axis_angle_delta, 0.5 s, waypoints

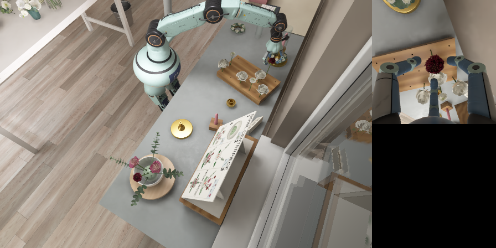R 642 239 187, 9 0 -100, 51 -86 5, 60, tips 0 -38 146, 33 19 147, -33 19 146. Base. Camera 760 -884 1236, -30 40 -87, 87 49 -7

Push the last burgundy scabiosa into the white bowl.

position: 0.0 0.0 -0.2; gripper: 4.1; thumb: 0.0 1.2 0.0; index: -1.0 -0.6 0.0; middle: 1.0 -0.6 0.0
